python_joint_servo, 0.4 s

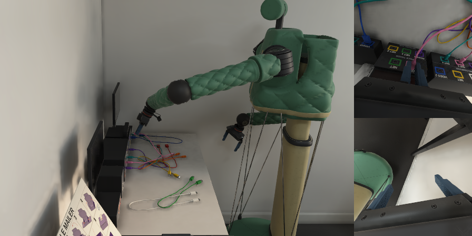R joints -48 9 -12 136 -17 -70 150, 246 -225 -5, 33 -15 -93, 68 -65 34, 110. L joints 76 28 -105 94 47 -67 90, 835 58 139, 43 7 -90, -16 99 0, 11. Torso joints 870. Base. Camera 413 2043 889, 9 -95 -31, -99 -11 4
right.servo_j([-0.843, 0.163, -0.204, 2.365, -0.295, -1.228, 2.625])
right.gripper.move(0.110)
left.servo_j([1.326, 0.494, -1.832, 1.639, 0.826, -1.170, 1.565])
left.gripper.move(0.011)
torso.move(0.870)
base.move(0.000, 0.000, 0.000)

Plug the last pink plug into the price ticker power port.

right.servo_j([-0.844, 0.163, -0.204, 2.364, -0.296, -1.225, 2.626])
left.servo_j([1.296, 0.468, -1.839, 1.553, 0.816, -1.117, 1.538])
left.gripper.move(0.000)
torso.move(0.871)
